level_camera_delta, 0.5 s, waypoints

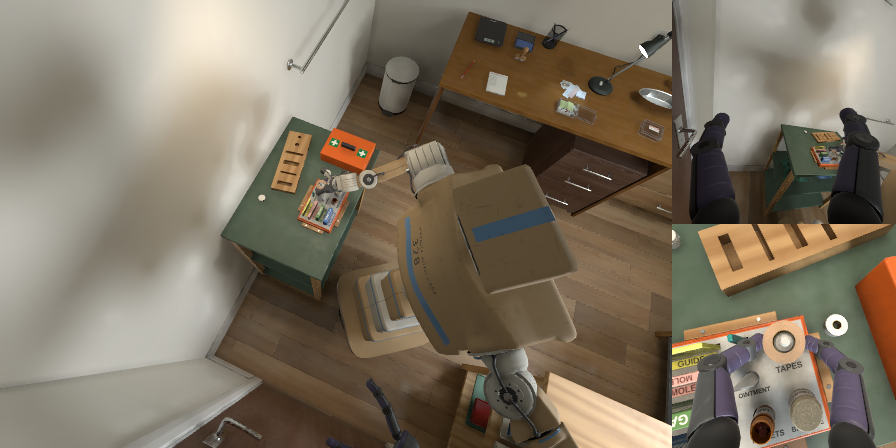R -19 1225 643, -45 81 37, 63 0 78, 42, tips 0 -29 146, 0 29 146. L 60 730 -146, -80 7 60, 54 -37 76, 126, tips 0 75 146, 0 -74 147. Base. Camera 2075, 3 94 35, 100 -4 0

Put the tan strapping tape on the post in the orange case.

R500503500500500500485t500507498i500490497 L500500500 B500500500
